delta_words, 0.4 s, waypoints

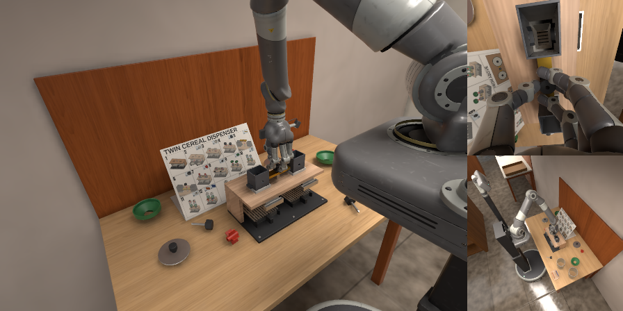R 124 474 778, 1 100 0, 40 0 -92, 25, tips 0 -21 175, 30 -7 174, 0 28 179, -30 -5 174. Base. Camera 678, -4 48 88, 100 8 0

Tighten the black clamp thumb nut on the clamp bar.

R right 1 up 24 near 3 ccw 12 open 6t500496500i500504500m500503500r500504500 B500500500
